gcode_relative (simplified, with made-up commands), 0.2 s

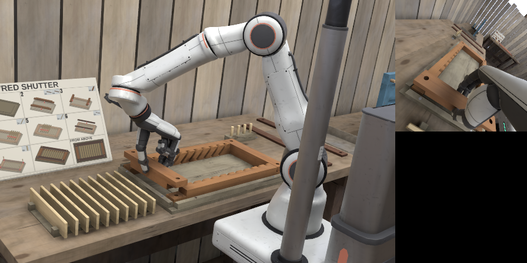R 490 166 86, -2 0 -100, 0 -100 0, 38, tips 22 37 176, 34 96 178, 9 97 178, -14 60 80, -31 59 73. Base. Camera -679 1062 725, 70 -63 -33, -64 -76 11

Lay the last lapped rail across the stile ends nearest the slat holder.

G91 G1 X0.5 Y0.5 Z-8.7 A-0.1 B0.4 C-0.2 S23.5
